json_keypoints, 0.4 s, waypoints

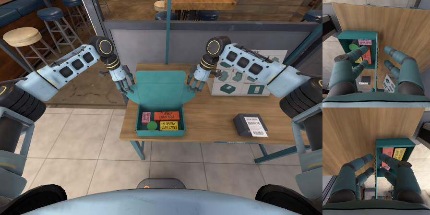R 561 -155 996, -1 25 -97, -100 1 1, 11, tips 19 -14 131, 19 13 131, -19 15 131, -19 -13 131. L 561 165 998, -1 -26 -97, 100 2 -2, 34, tips 19 25 131, 19 -26 132, -19 -27 131, -19 27 131. Base. Head 0 54. Camera 128 0 1431, 58 0 -81, 0 -100 0
{"right": {"points": [562.0, -185.2, 1112.6, 576.7, -155.4, 996.2, 545.2, -155.0, 996.6], "thumb": [18.6, -14.2, 131.1], "index": [18.6, 13.5, 131.3], "middle": [-18.6, 15.5, 130.9], "ring": [-18.6, -13.0, 131.5]}, "left": {"points": [562.1, 196.4, 1113.5, 588.1, 165.9, 997.2, 533.8, 164.9, 998.0], "thumb": [18.9, 24.6, 131.5], "index": [18.6, -26.0, 131.6], "middle": [-18.6, -27.0, 131.2], "ring": [-18.6, 27.0, 131.1]}, "base": [0.0, 0.0, 0.000], "head": [0.000, 0.948]}

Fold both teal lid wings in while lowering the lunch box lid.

{"right": {"points": [561.5, -184.1, 1108.7, 570.6, -154.1, 992.5, 550.6, -153.8, 992.7], "thumb": [18.6, -6.1, 131.1], "index": [18.6, 4.6, 131.4], "middle": [-18.6, 7.6, 131.0], "ring": [-18.6, -5.4, 131.5]}, "left": {"points": [561.4, 195.8, 1110.1, 578.6, 165.0, 993.9, 542.0, 164.4, 994.5], "thumb": [18.9, 14.8, 131.5], "index": [18.6, -16.6, 131.6], "middle": [-18.6, -19.2, 131.2], "ring": [-18.6, 19.2, 131.1]}}
